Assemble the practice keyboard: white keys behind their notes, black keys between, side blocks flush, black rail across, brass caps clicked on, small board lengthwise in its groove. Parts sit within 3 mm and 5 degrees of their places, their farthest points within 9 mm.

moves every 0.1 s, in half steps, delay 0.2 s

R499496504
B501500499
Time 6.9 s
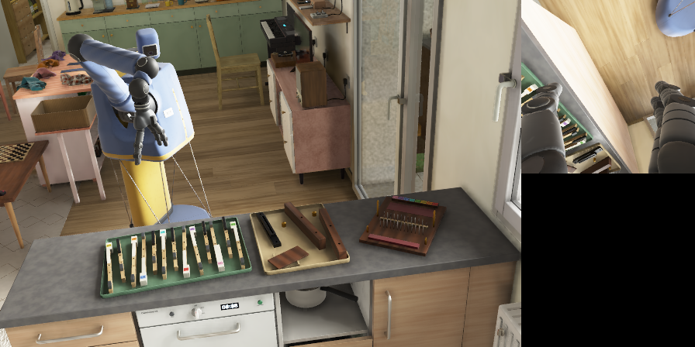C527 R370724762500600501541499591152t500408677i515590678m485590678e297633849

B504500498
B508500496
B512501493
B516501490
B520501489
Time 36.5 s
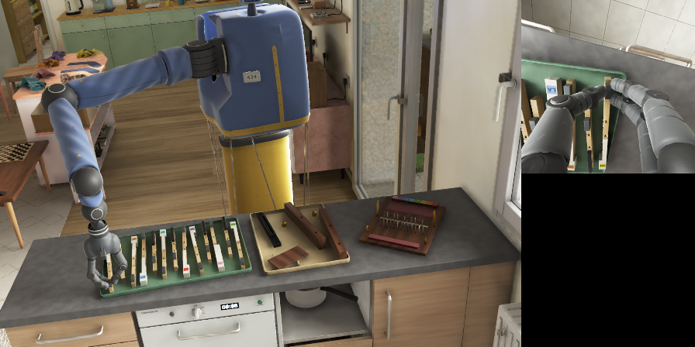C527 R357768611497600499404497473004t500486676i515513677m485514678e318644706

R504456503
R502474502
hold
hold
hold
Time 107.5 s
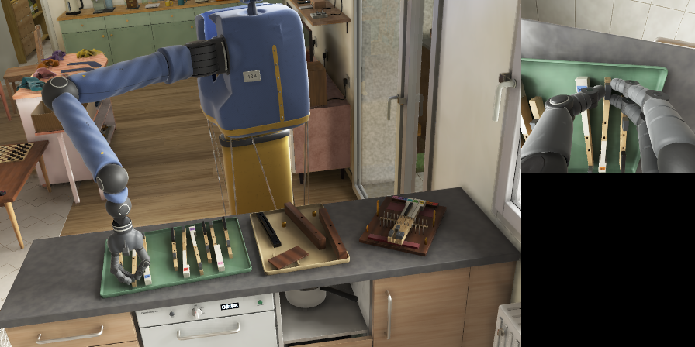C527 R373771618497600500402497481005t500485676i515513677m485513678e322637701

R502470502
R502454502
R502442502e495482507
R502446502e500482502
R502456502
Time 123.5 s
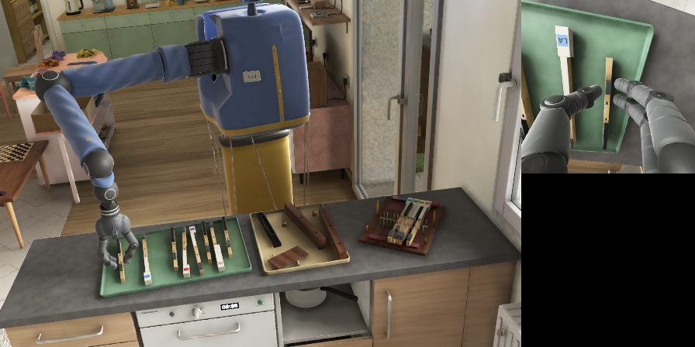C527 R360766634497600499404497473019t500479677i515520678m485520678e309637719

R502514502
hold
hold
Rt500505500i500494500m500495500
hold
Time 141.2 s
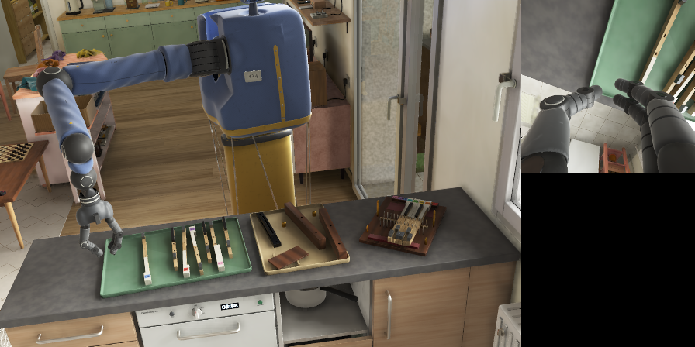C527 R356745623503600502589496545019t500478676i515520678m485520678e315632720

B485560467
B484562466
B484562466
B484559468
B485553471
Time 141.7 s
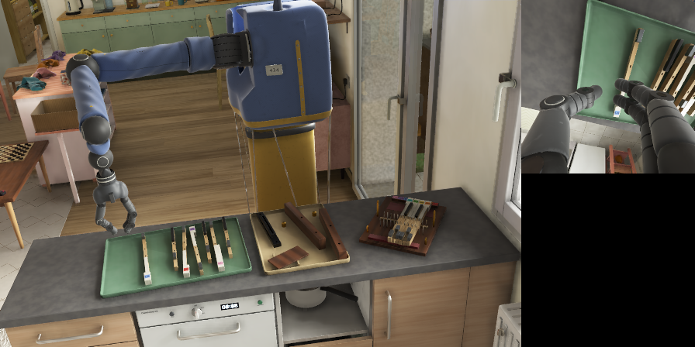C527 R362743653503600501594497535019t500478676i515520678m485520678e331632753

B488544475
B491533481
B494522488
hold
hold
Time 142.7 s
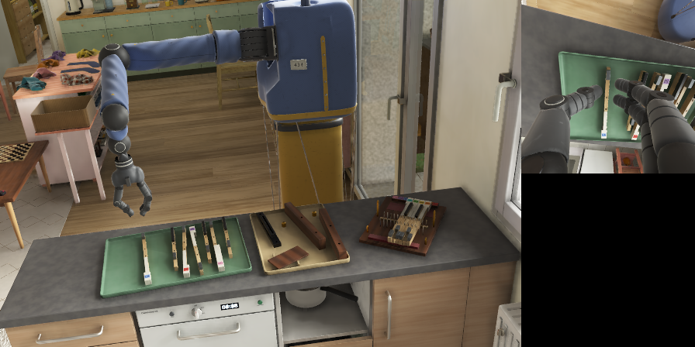C527 R369745680504600501597496524019t500478676i515520678m485520678e350632784

hold
hold
hold
R502510504
R503528506
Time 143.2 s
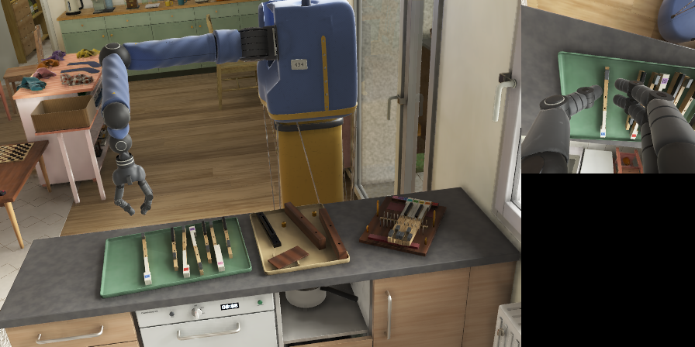C527 R370744680503600501597497525019t500478676i515520678m485520678e350632784

R501546506
R501556506
R500550504
R500536504
R502520504
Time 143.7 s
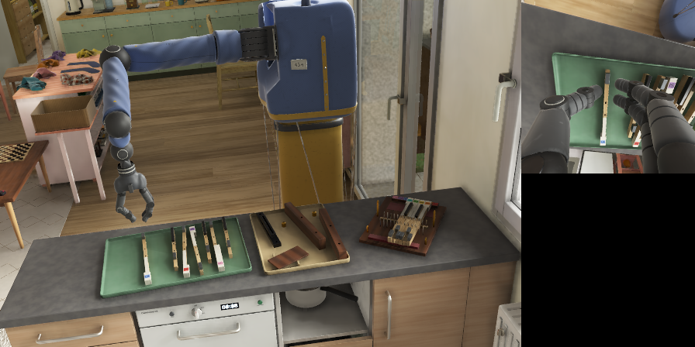C527 R370754681503600502597496525019t500478676i515520678m485520678e350634782

R504510502
hold
hold
hold
hold
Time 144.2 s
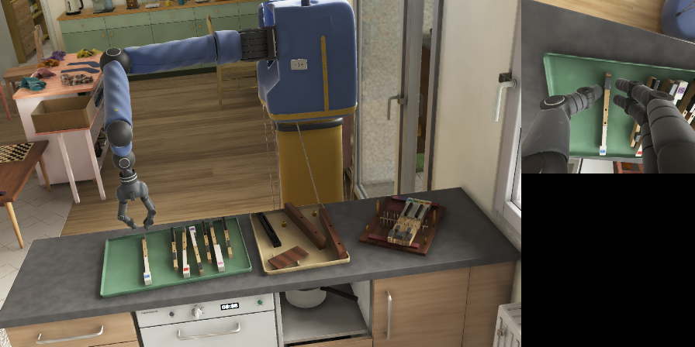C527 R370760681503600501597497525019t500478676i515520678m485520678e351636781

hold
R500496504
hold
R500496504
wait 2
R504508504
R504518504
R502524502
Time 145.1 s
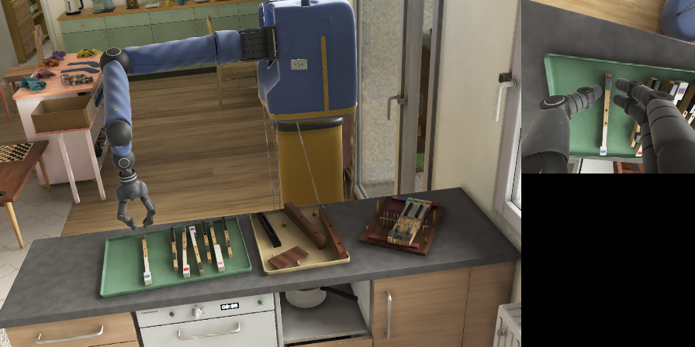C527 R369760681503600501597497525019t500478676i515520678m485520678e350636782

R502526500e505504485
R502528502e505506485
R502526504498500500500e505508489
R502522504e501504492
R502514504e503506492
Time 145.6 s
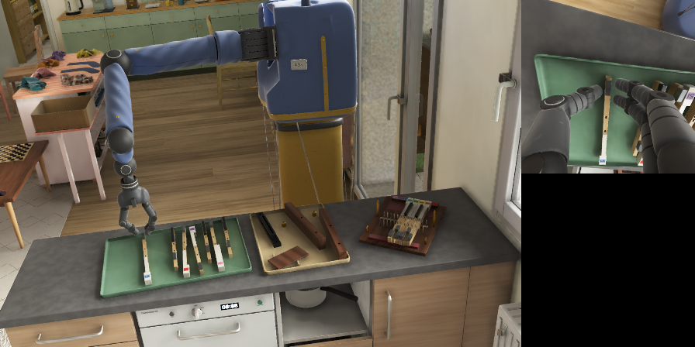C527 R370766681503600501597496525019t500478676i515520678m485520678e351637779

R502506502
hold
hold
Rt500503500i500495500m500495500
Rt500504500i500494500
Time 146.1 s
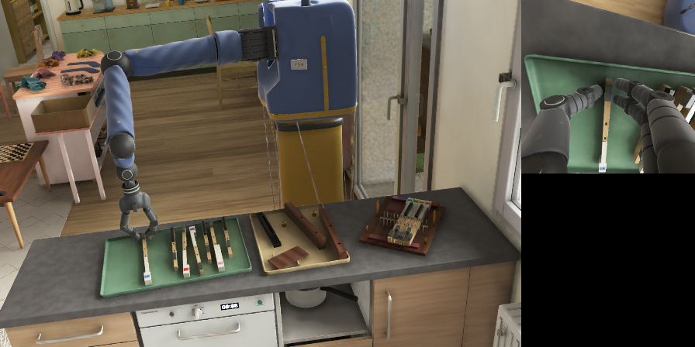C527 R370772681503600501597497525019t500478676i515520678m485520678e351638779

Rm500495500
Rt500504501i500494500m500494500
Rt500504501i500494500m500495500
Rt500499500i500494500m500498500
Rt500506497i500495498m500495498
Rt500518492i500488494m500487494
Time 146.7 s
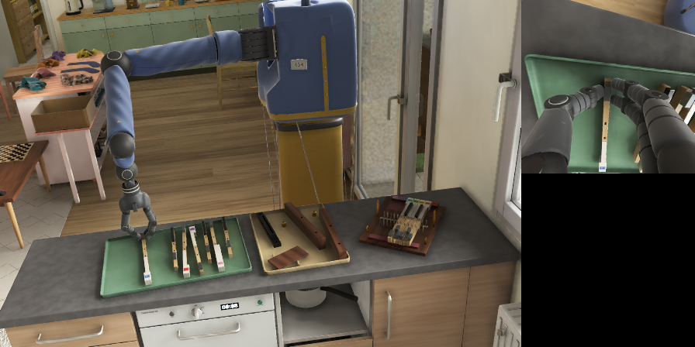C527 R370771681503600501597497525008t500483677i515513679m485514679e351638779

Rt500528486i500481490m500480490
Rt500529484i500479489m500478489
R502492502t500529485i500478489
R502482502t500528485m500478490
R502470502
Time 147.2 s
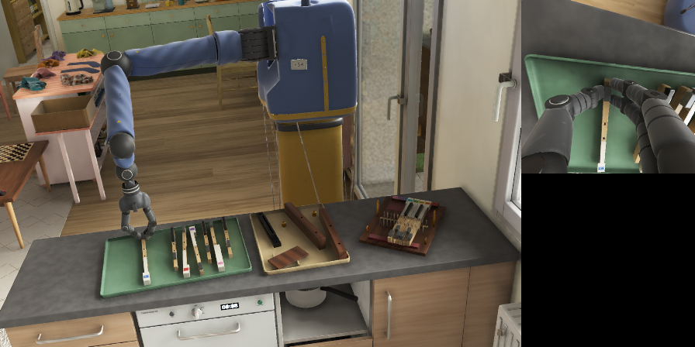C527 R370772681503600501597497525004t500485676i515511678m485512678e351638779

R502454502
R502442502
R502444504
R502456502
R502476502
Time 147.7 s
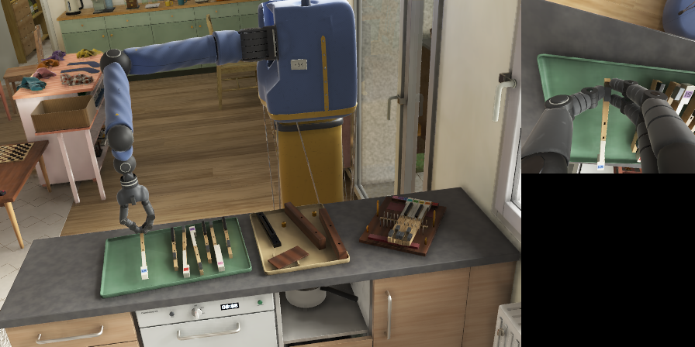C527 R369763681503600500597497525004t500485676i515512678m485512678e350637782

hold
hold
hold
R502482502
R502466504
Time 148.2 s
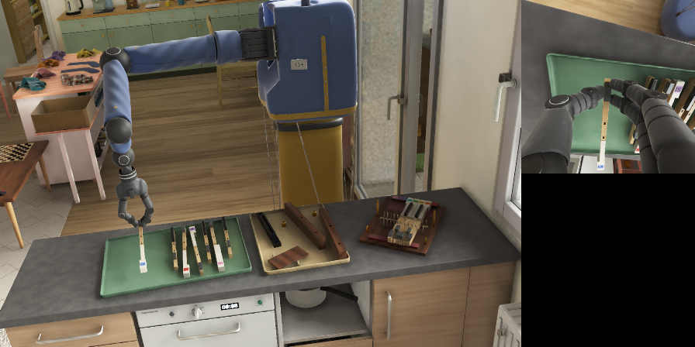C527 R369758681503600501597497525004t500485676i515512678m485512678e350636783

R502444504e499486506
R508430501e499482506
R536424496500490500500e503478494
R568430493500478500500
R599454488500468500500
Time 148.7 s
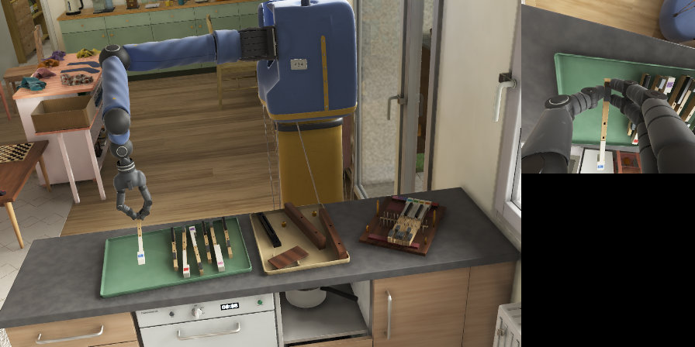C527 R370748681503600500597497525004t500485676i515512678m485512678e349633785

R623482487502462498500
R631496485502460498500e527484433
R633498486500458498500e531484431
R633496486500458498500e533482430
R630498489500458498500e537486428
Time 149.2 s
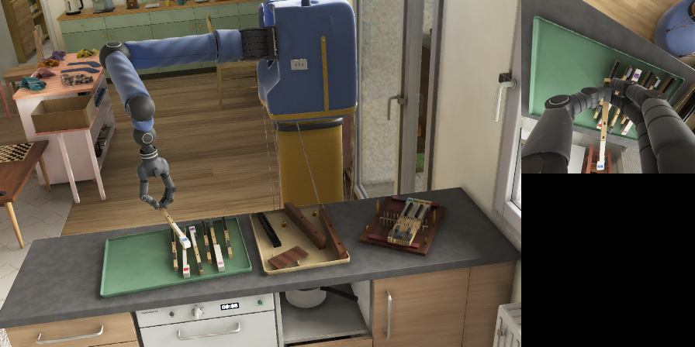C527 R396738678503600502586496551004t500485676i515512678m485512678e354628775

R631496487500458496500e541488425
R631496487500458496500e546488423
R631496487500458498500e554486418
R631496485500458498500e562486415
R631496485500460496500e564488419
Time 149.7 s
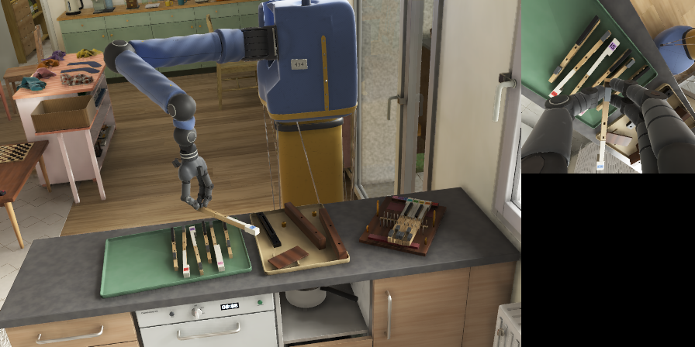C527 R431738674504600503559495580004t500485676i515512678m485512678e365623754

R631496487500458496500e570492418
R630496489500458498500e572494420
R629496487500460498500e582492419
R633496486502458498500e586492421
R631496485502458498500e593492424
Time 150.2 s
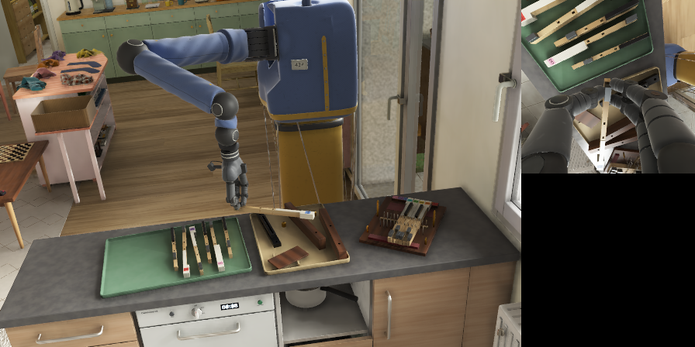C527 R465738669503600505524494597004t500485676i515512678m485512678e384618731

R631496485500458498500e597494428
R629498487500460498500e600496434
R629498487500460498500e606496437
R631496487500458498500e613498440
R631494487500458498500e615498446
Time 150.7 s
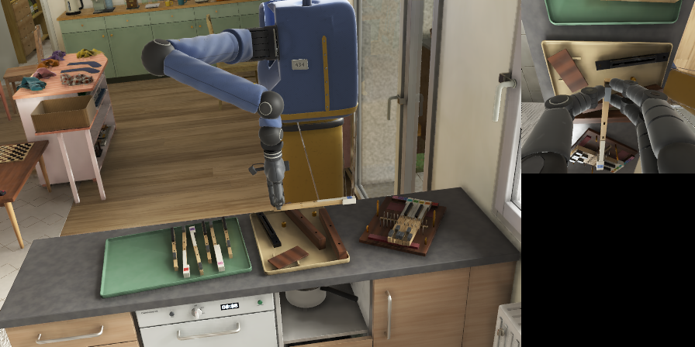C527 R500739665501600507486493599004t500485676i515512678m485512678e411615710

R631496487500458498500e618500452
R629496487500460498500t500527486i500477488e622500457
R629498487500460498500e629500463
R629496485500458498500e630496471
R631496487500458498500e634498476
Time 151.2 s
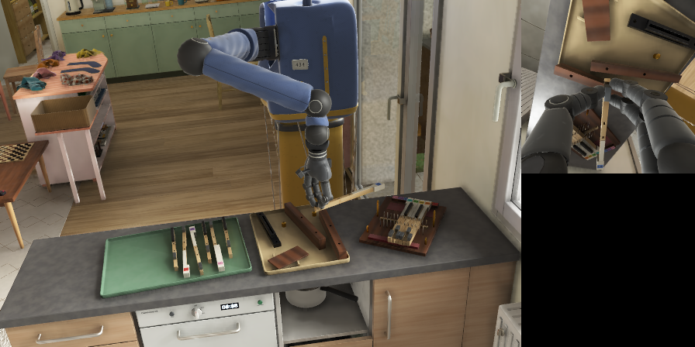C527 R535738660499600509449492586004t500485676i515511678m485512678e444613695

R633496486500458500500e637498484
R629500487500460500500e638504490
R619508488500462498500e628512495
R603520489498468498500e617516500
R566540493498480498500e578534498
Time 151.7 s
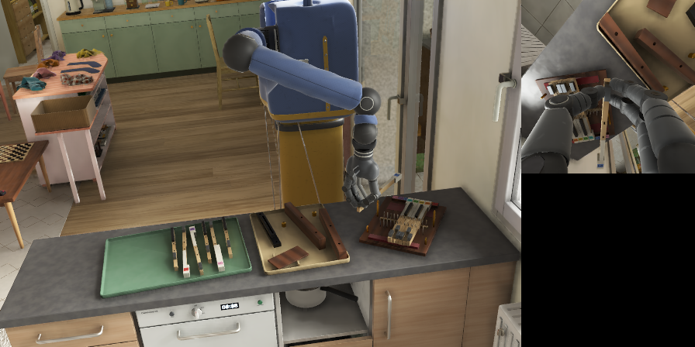C527 R570739656495599509421491560004t500485676i515511678m485512678e481612690

R532554499498490498500e542544496
R506548499
R498534502
R498520502500500500500
R500510504
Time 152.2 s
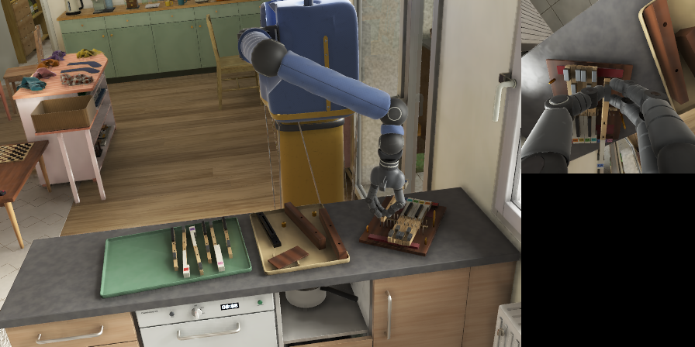C527 R586748654494599508411491545004t500485676i515511678m485512678e499618690

R502502504
hold
R502498502
hold
hold
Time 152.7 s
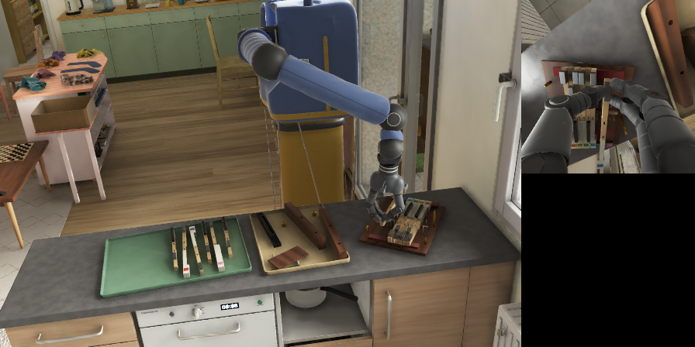C527 R585753654494600508411491545004t500485676i515511678m485512678e499621689

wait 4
R504504502496500502500
R506512499490500503500
R506516501490498505500
R504514502492498505500
R504516502
R500518502496500500500
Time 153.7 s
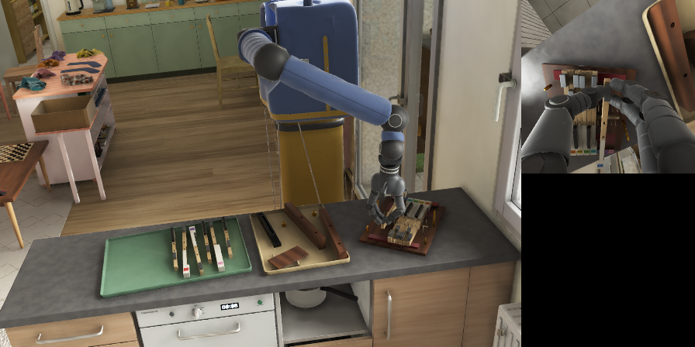C527 R586755654492600503411492545004t500485676i515511678m485512678e502621690

R500518504496502500500
R503514506494502503500
hold
R504500504
R502498504i500477489m500477489
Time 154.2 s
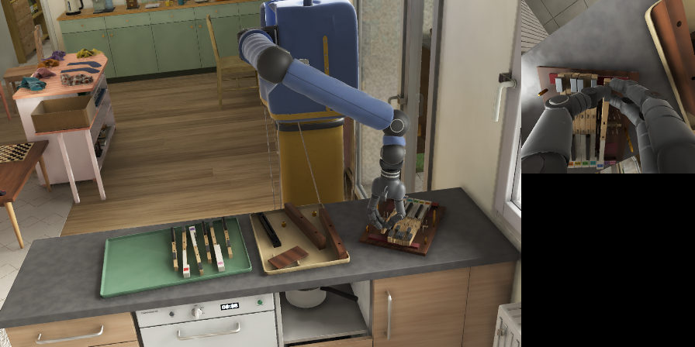C527 R586760653490600499412492546004t500485676i515511678m485512678e504624690

hold
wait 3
R502498502
hold
hold
hold
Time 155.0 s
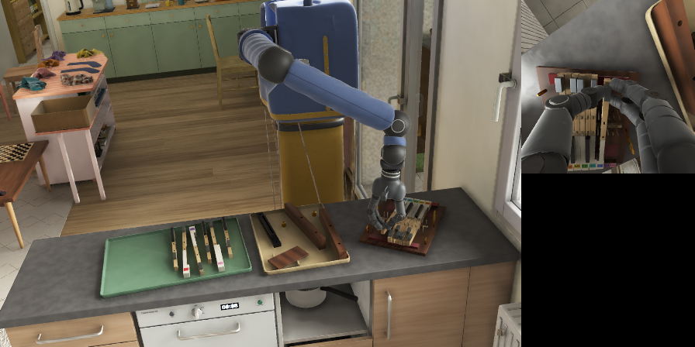C527 R586760654490599498412492546004t500485676i515511678m485512678e504624690

R500498504t500514494i500488495m500488495
Rt500501500i500499500m500499500
Rt500499500i500501500m500501500
R502498502t500498500i500502500m500503500
Rt500497499i500503499m500503499
hold
Rm500502500
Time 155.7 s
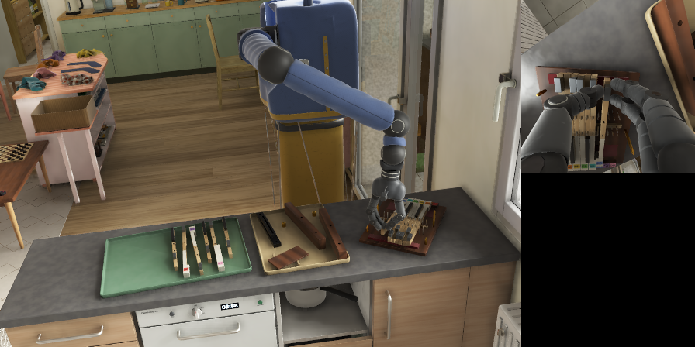C527 R586761654490599498412492546008t500483677i515513679m485513679e504624690

Rt500501500i500503500m500503500
Rt500500501
hold
hold
R502484502
R500468502t500498500i500502500m500502500
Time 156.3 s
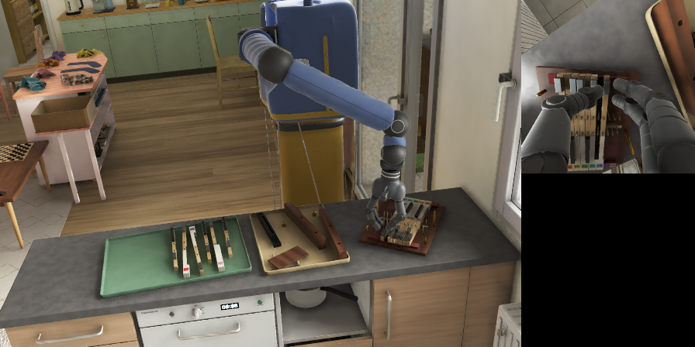C527 R586761654490599499412492546015t500480677i515518678m485518678e504624690

R488450501
R470442499500496500500
R433456491500490500500
R400478486502486500500
R380494482502486500500e400480500
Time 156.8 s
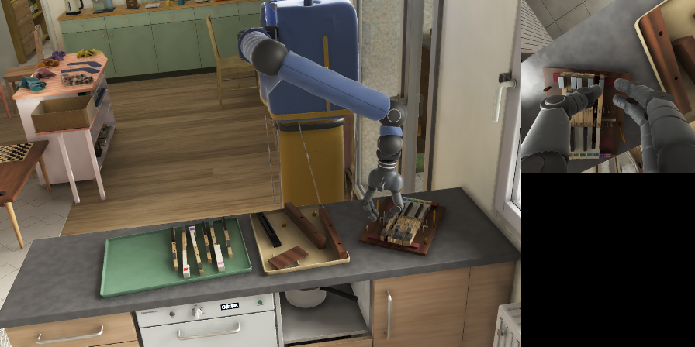C527 R582750653490600498411492544019t500478677i515519678m485520678e499617690

R369500481502484498500e392484503
R372502483502482498500e392488507
R372500483502482500500e393486513
R374500483500482500500e399488516
R374502483500484500500e403494518
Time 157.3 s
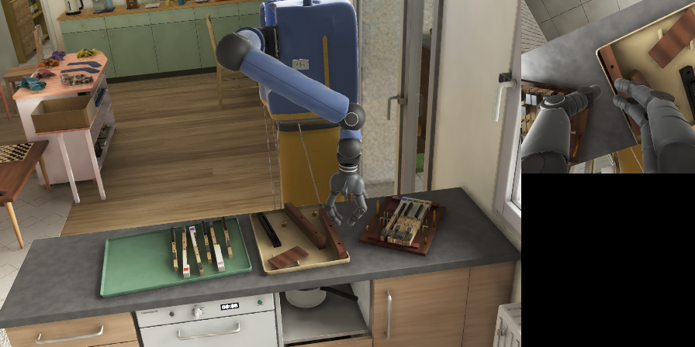C527 R548750648492600498405493530019t500478677i515520678m485520678e472611691

R373500481502484500500e406494522
R371502481502484498500e406494526
R369502481502482500500
R370500483500482500500
R374500483500484500500e393538533
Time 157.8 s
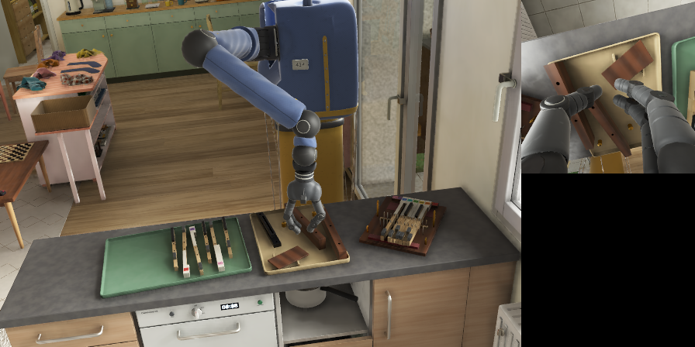C527 R513751642494600498401494515019t500478677i515520678m485520678e445607697

R372500483502484500500e385562536
R369504481502484500500e401546538
R373502481500482500500e415536539
R375500480500482500500e425532538
R374500483502484500500
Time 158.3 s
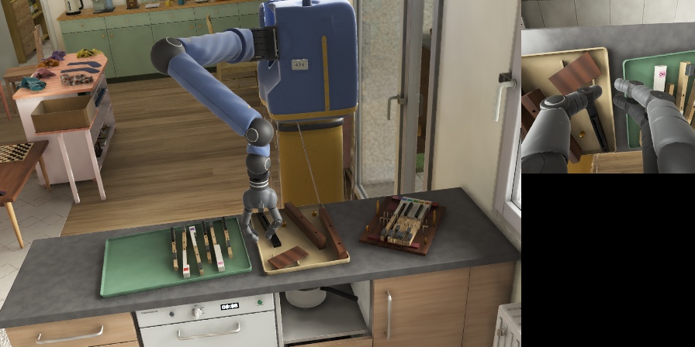C527 R478752637496600498400496498019t500478677i515520678m485520678e417613707

R372500483502484500500
R374502483500482502500
R380504482500484502500e457524529
R394512485500486500500e464536522
R423532490500490500500e479540510
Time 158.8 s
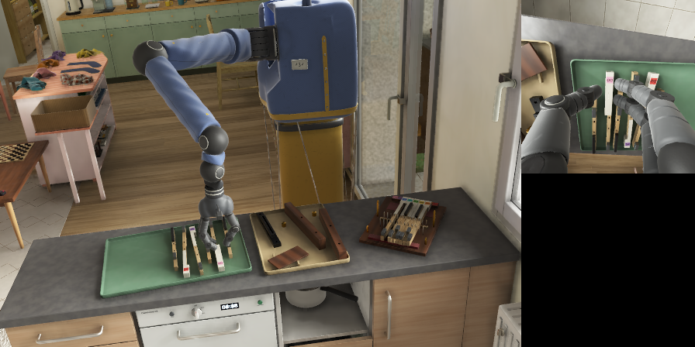C527 R443753631497600499402497482019t500478677i515520678m485520678e399617717

R457546494
R486542497498498502500
R500532502
R502518504
R500510504
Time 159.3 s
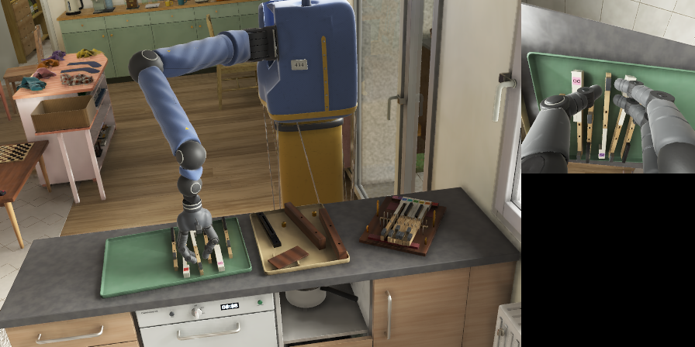C527 R429763629497600499403497476019t500478677i515520678m485520678e394625720

hold
R502498502
hold
hold
hold
hold
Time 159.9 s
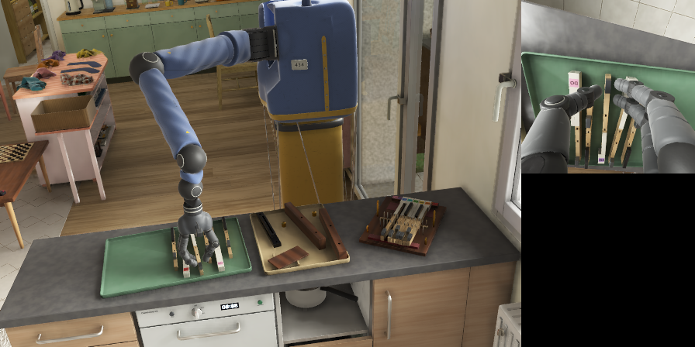C527 R429766629497600499403497476019t500478677i515520678m485520678e394627720

R502494502
hold
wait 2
R502508500
R502520498
R502522500
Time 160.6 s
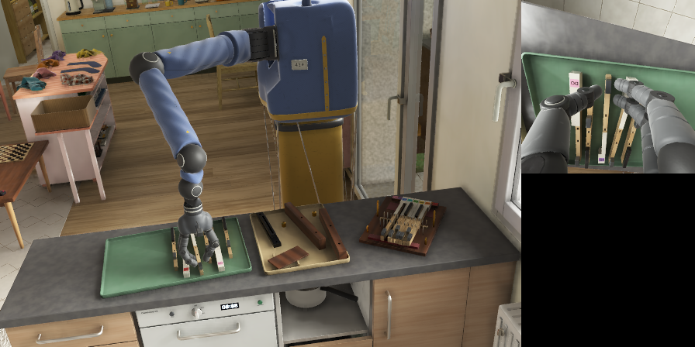C527 R429765629497600499403497476019t500478677i515520678m485520678e394627720

R502518502
R502510504
hold
hold
Rt500505500i500497500m500497500
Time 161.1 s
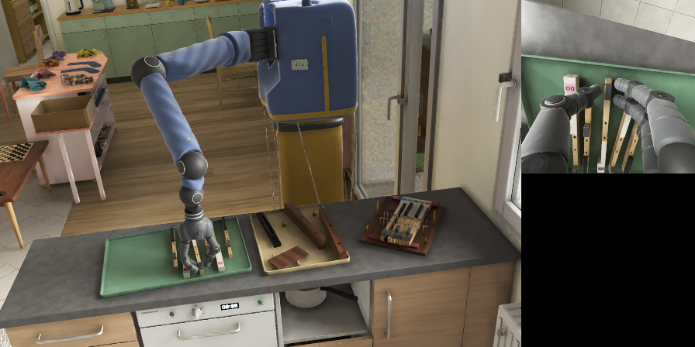C527 R429771628497600499403497476019t500478677i515520678m485520678e395630719

Ri500496500m500496500
Rt500505500i500496500m500496500
Rt500505500i500496500m500496500
Rt500505500i500496500m500496500
Rt500501500i500495500m500496500
Rt500510495i500493497m500493497
